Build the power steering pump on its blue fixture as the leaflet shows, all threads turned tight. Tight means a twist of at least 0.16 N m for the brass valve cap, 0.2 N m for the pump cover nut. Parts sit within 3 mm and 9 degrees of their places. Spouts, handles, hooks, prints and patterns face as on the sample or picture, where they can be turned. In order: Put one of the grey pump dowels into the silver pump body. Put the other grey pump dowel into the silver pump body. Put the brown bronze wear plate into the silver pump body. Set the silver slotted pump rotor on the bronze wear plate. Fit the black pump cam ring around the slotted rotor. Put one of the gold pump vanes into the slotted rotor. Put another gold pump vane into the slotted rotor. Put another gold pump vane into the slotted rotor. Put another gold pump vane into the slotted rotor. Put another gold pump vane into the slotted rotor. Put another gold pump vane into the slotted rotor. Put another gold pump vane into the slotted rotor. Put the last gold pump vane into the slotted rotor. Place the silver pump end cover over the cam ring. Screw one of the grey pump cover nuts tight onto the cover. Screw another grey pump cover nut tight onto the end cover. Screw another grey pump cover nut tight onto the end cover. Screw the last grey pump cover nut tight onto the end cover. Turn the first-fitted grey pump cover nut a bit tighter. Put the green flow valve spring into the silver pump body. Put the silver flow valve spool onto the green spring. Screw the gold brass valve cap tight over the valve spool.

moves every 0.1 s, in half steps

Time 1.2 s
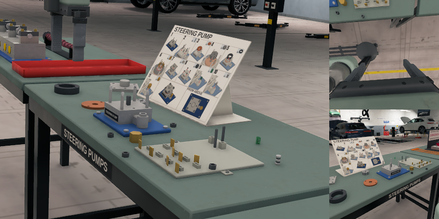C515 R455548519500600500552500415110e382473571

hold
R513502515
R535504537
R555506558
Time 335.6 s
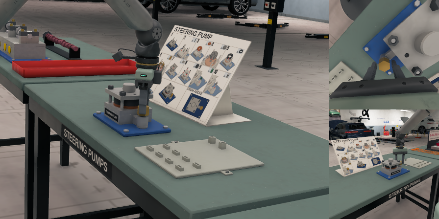C515 R492604631500600500508500600037e434494585

R500500500502500499463
hold
R499500498500520500500
R499500498500564500500
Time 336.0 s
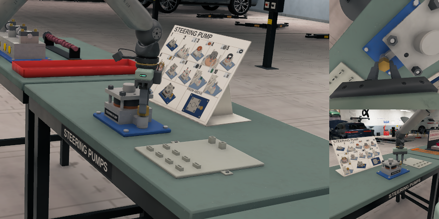C515 R492604631500600500514500599029e433494585

R499500498502600499500
R500500500502612499500
R500500500500612500500
R502500499500612500500
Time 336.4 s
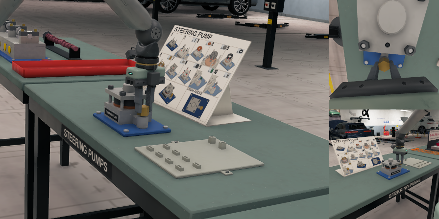C515 R492604631500600500581500558029e430492591

R502500499500614500500
R502500499500614500500
R502500499500612500500
R502500499500612500500
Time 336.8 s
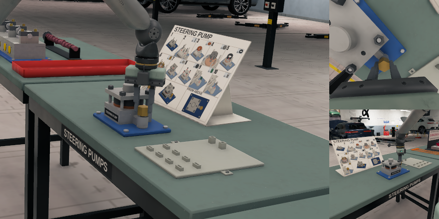C515 R492604631500600500597500475029e427492598

R502500499500614500500
R502500499500612500500
R502500499500612500500
R504500499500614500500
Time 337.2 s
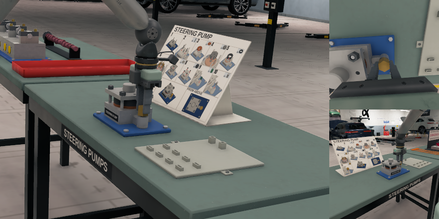C515 R492604631500600500553500415029e424492604

R504500499500612500500
R504500499500612500500
R504500499500614500500
R504500499500614500500
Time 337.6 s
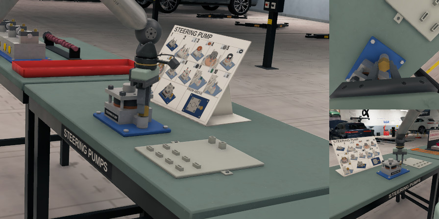C515 R492604631500600500458500409029e421492611

R503500497500612500500
R503500497500612500500e485510539
R503500497500612500500
R503500497500614500500
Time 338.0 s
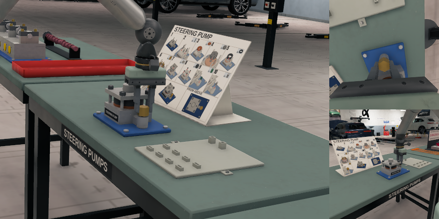C515 R492604631500600500404500473029e418495619

R503500497500614500500
R501500497500612500500
R501500497500594500500
R501500497500550500500
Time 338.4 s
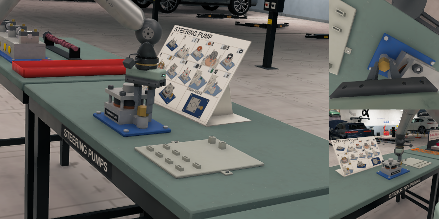C515 R492604631500600500411500546029e416498626

hold
hold
R500500500500500500500
hold
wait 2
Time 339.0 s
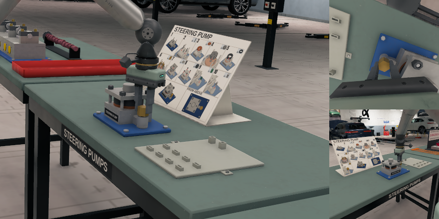C515 R492604631500600500418500558029e415498627

R500500500500498500514
hold
hold
R500500500500470500500
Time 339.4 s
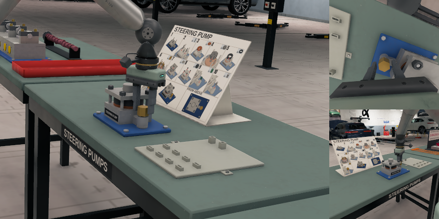C515 R492604631500600500416500554043e415498627

R501500497500424500500
R501500496500396500500
R499500498500388500500
R500500500500388500500
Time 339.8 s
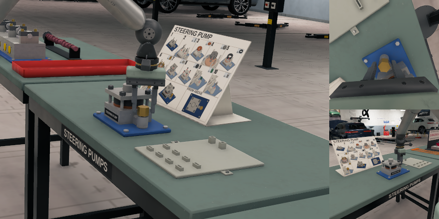C515 R492604630500600500402500479043e418495620

R500500500500388500500
R500500500500386500500
R500500500500386500500
R500500500500388500500
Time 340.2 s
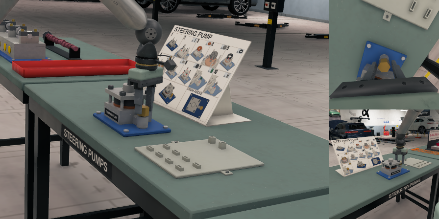C515 R493604630500600500454500411043e421493613

R500500500500388500500
R500500500500388500500
R500500500500388500500
R500500500500388500500
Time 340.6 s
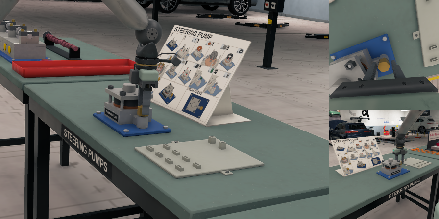C515 R492604630500600500538500408043e424492606

R500500500500388500500
R500500500500388500500
R500500500500388500500
R500500500500388500500
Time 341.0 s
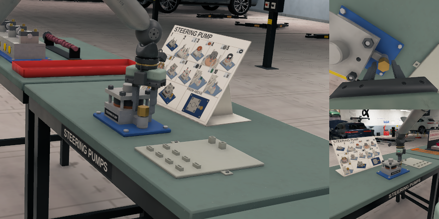C515 R492604630500600500595500470043e427492599

R500500500500388500500
R500500500500388500500
R500500500500388500500
R500500500500388500500
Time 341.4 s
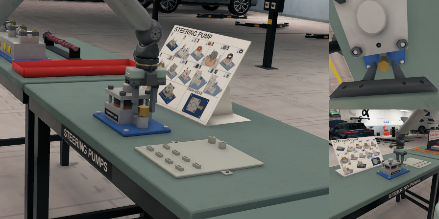C515 R492604631500600500585500553043e430492592

R500500500500388500500
R500500500500388500500
R500500500500388500500
R500500500502418499500
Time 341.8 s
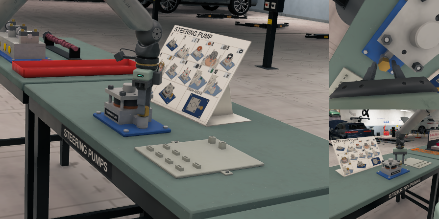C515 R493604631500600500517500599043e434494585

R500500500502464499460
R500500500500492500460
R500500500500500500466
hold
hold
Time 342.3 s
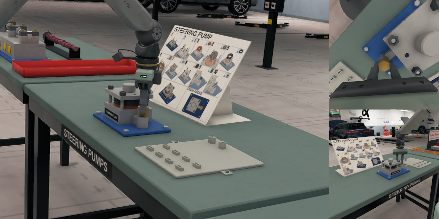C515 R493604631500600501508499600029e434494584

R499502498500532500500
R499502498500578500500
R499502498500606500500
R499502498500614500500
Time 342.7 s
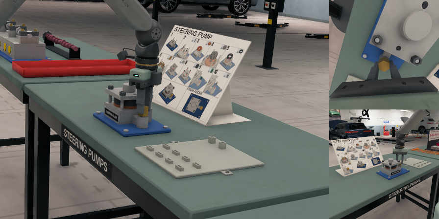C515 R493604631500600500555499583029e432493588

R500502500500614500500
R500502500501612502500
R500502500501612502500
R500502500500612500500
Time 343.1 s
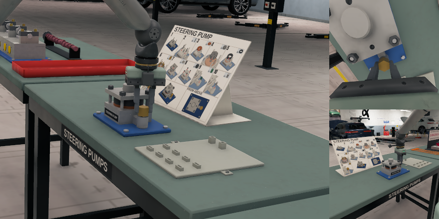C515 R492604630500600500599500511029e429492595

R503502501500612500500
R503502501501614502500
R503502501502612499500
R503502501502612499500e486502534
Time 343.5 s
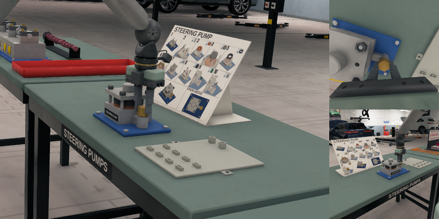C515 R492604630500600500573500431029e426491601

R504502501502614499500
R504502501502612499500
R504502499502612499500
R504502499502612499500
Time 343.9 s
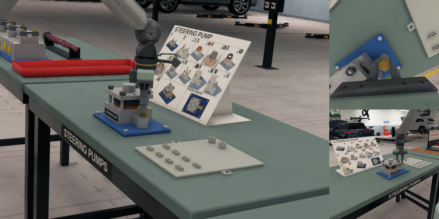C515 R492604631500600500494500400029e423492609

R504502499502614499500
R504502499502614499500
R503502497502612499500
R503502497502612499500
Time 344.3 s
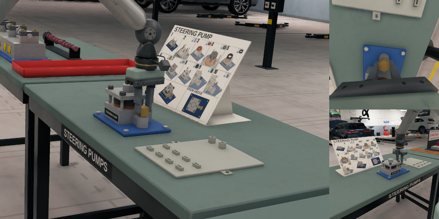C515 R492604631500600500420500441029e420494616

R503502497499612498500
R503502497499612498500
R503502495500614500500
R503502495500612500500
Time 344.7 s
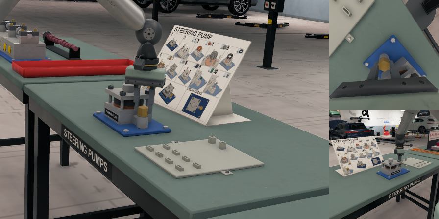C515 R492605631500600500401500513029e417496623

R501502496499582498500
R501500496499536498500
hold
hold
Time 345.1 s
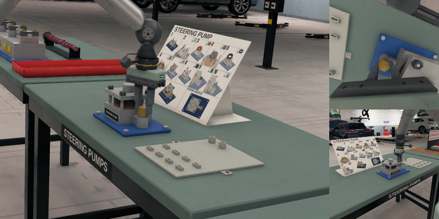C515 R492605631500600500419500558029e416498626

R500500500500500500500
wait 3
R500500500500498500514
hold
R500500500500500500500
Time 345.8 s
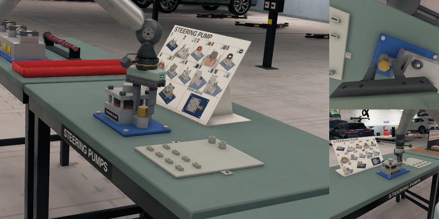C515 R492605631500600500418500558043e416498626

hold
R500500500500494500500
R499500498499456498500
R501502496499412498500
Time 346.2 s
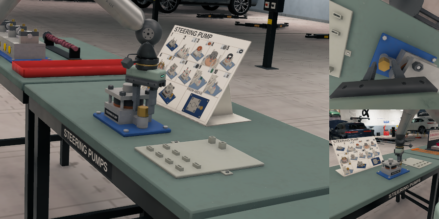C515 R492605631500600500415500552043e416497625

R499500498500390500500
R500500500500388500500
R500500500500388500500
R500500500500388500500
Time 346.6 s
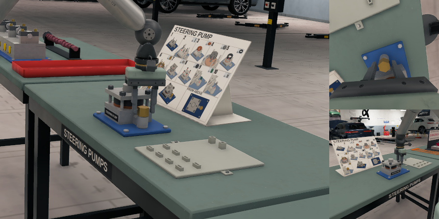C515 R492605630500600500407501462043e419494617

R500500500500388500500
R500500500500388500500
R500500500500386500500
R500500500500386500500
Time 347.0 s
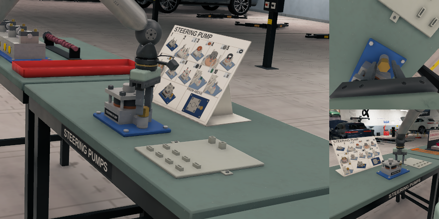C515 R492605631500600500470501405043e422492610

R500500500500388500500
R500500500500388500500
R500500500499388498500
R500500500499388498500
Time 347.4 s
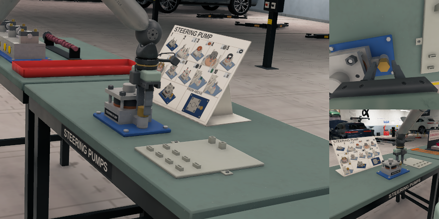C515 R493605631501600500554500416043e425492603

R500500500498388501500
R500500500498388501500
R500500500500388500500
R500500500500388500500
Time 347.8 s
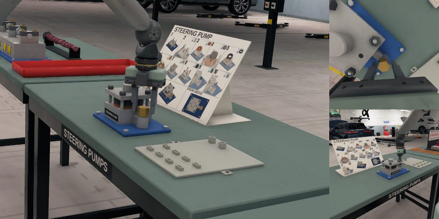C515 R492605631500600500599500487043e428492596

R500500500500388500500
R500500500500388500500
R499500498500388500500
R500500500500388500500
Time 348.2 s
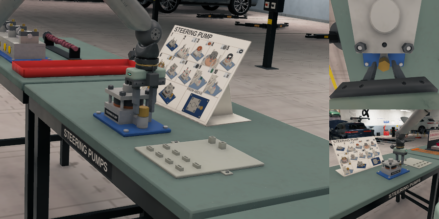C515 R493605630500600500574500567043e431493590

R500500500500388500500
R500500500500392500500
R500500500500432500500
R500500500500476500460
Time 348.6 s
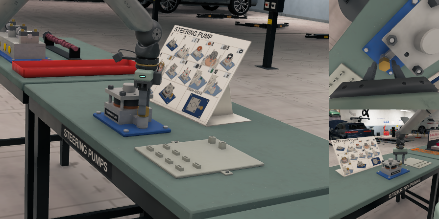C515 R493605630500600500513500599043e434494584

R501500502500496500460
R500502500500500500469
hold
R499502498500506500500
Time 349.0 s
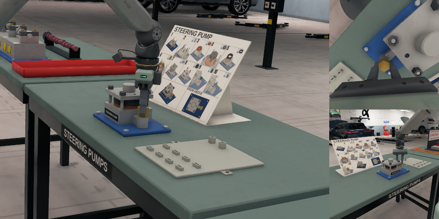C515 R492605631500600500508500600029e435494584

R499502498500544500500
R499502498500590500500
R499502498500610500500
R500502500500612500500
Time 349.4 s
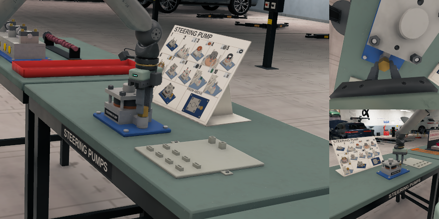C515 R492605631500600500560500580029e432493588

R500502500500614500500
R500502500500614500500
R500502500500614500500
R502502499500612500500
